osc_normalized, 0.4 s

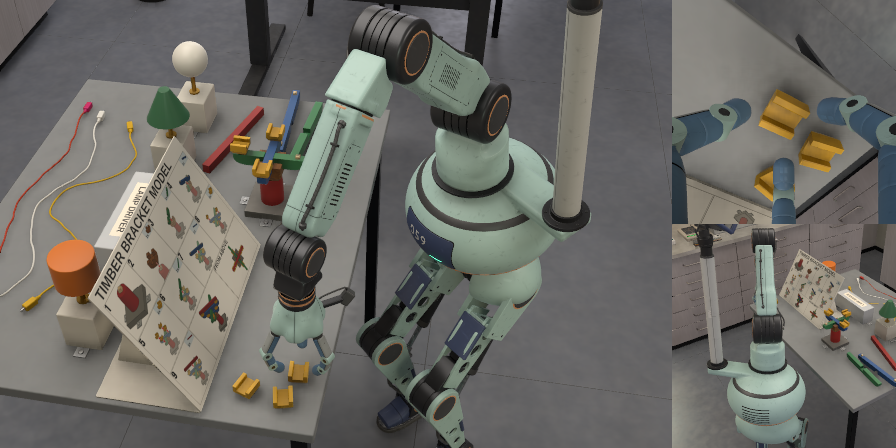R 475 165 51, 1 0 -100, 65 76 1, 56, tips 0 -36 146, 31 18 147, -31 18 146. Base. Camera 955 967 1225, -42 -60 -68, -82 58 -1

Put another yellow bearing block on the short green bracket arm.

[0.019, -0.004, -0.190, 0.000, 0.001, 0.010, 0.22, 0.000, 0.000, 0.000, 0.000, 0.000, 0.000, 0.000, 0.000, 0.000, 0.000, 0.000, 0.000]
